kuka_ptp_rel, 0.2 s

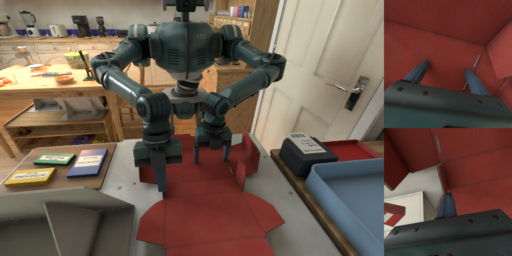R joints 85 14 -90 51 -102 74 -143, 660 -120 65, 26 1 -96, -2 100 1, 0. L joints 84 14 -98 72 -92 80 -121, 521 42 15, 0 0 -100, 0 100 0, 89. Torso joints 383. Base. Camera 980 -83 448, -83 10 -54, 12 99 1

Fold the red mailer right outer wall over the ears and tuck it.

R: PTP_REL {A1 1.05, A2 2.83, A3 -0.09, A4 6.62, A5 -0.20, A6 1.48, A7 3.69}
L: PTP_REL {A1 -0.01, A2 -0.02, A3 0.00, A4 -0.07, A5 0.02, A6 0.00, A7 -0.05}
L: GRIP(89.6)
